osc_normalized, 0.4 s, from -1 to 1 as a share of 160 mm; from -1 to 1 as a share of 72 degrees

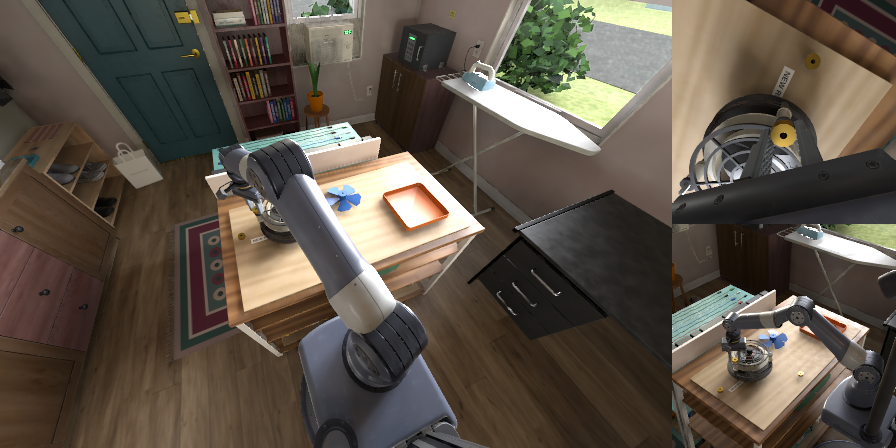R 644 192 170, 0 -1 -100, 73 68 0, 29. Base. Head -22 52. Camera 13 126 796, 57 -23 -79, -37 -93 0

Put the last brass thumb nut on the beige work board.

[-0.019, 0.034, 0.181, -0.001, 0.001, -0.078, 0.61, 0.000, 0.000, 0.000, 0.000, 0.000]
